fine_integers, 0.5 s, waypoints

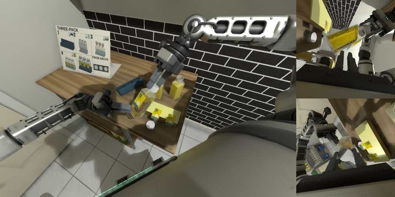R 349 -162 230, -11 64 -76, 20 -74 -64, 42. L 332 -45 163, -57 -82 3, -1 4 100, 12. Base. Head -24 52. Camera 109 -30 500, 56 -25 -79, -41 -91 0
34863,-16195,22956,-24220,-2956,456,4151,33189,-4505,16322,14855,-4874,-4629,1226,0,0,0,-4180,9085

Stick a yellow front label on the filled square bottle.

34838,-16222,22992,-24175,-2943,471,3166,33239,-4293,16903,14844,-4950,-4564,26,1,0,0,-4170,9087
